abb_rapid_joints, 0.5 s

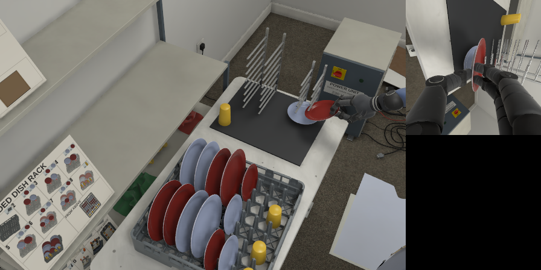R joints 67 72 -86 110 -26 -16 86, 831 -395 890, 67 33 -67, 60 30 74, 0, tips 0 -12 175, 15 8 178, -15 9 177. Torso joints 721. Base. Camera -46 712 2219, 58 -30 -75, -47 -88 -1
MoveAbsJ [67.2,72.1,-86.4,109.8,-25.8,-15.8,86.3], vmax, fine, tool0;
g_MoveTo 0.0;
Set_thumb [0.0,-11.5,175.1];
Set_index [15.2,8.1,177.6];
Set_middle [-15.2,8.9,177.4];
Set_torso [720.6];
Set_base [0.0,0.0,0.0];

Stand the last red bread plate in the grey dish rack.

MoveAbsJ [80.5,66.3,-85.8,106.2,-56.3,-1.6,78.6], vmax, fine, tool0;
Set_thumb [0.0,11.1,163.3];
Set_index [15.2,-11.5,168.0];
Set_middle [-15.2,-9.3,168.4];
Set_base [-0.1,-0.1,-0.1];
